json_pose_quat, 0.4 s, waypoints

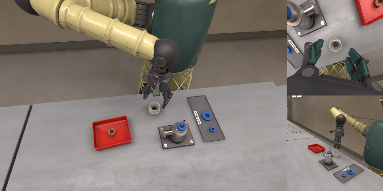R 551 -7 965, 1 1 -100, -26 -96 -1, 76. Base. Camera 931 20 1498, -57 -13 -81, -26 96 4
{"arm": {"position": [0.551, -0.007, 0.965], "rotation": [0.004, -0.991, 0.134, -0.005], "gripper": 0.076}, "base": [0.000, 0.000, 0.000]}

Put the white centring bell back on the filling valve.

{"arm": {"position": [0.550, -0.008, 0.937], "rotation": [0.005, -0.993, 0.114, -0.003]}, "base": [0.000, 0.000, -0.001]}
